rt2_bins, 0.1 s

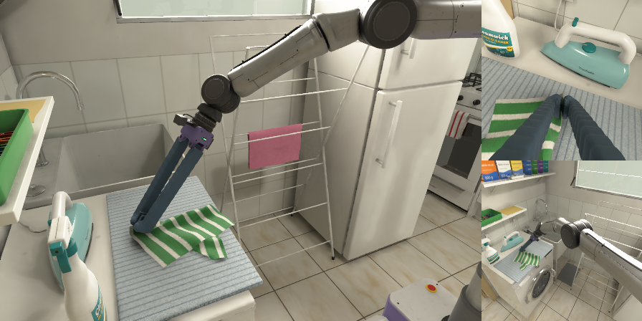R 397 1128 903, -10 62 -77, 97 22 5, 2. Camera -333 1159 1448, 81 -36 -46, -41 -91 0

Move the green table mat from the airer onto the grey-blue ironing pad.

0 132 137 128 128 126 121 255
